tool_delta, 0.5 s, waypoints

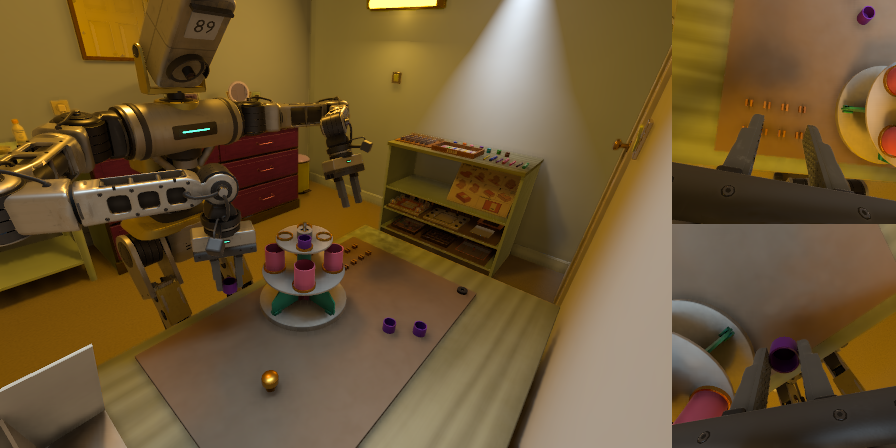R -192 416 532, 1 100 0, -92 1 -40, 28. L 64 354 835, 29 91 -30, -72 0 -69, 40. Base. Camera 547, 3 46 89, 100 -6 0

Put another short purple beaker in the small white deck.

R494431408500499462496 L500500500 B500500500
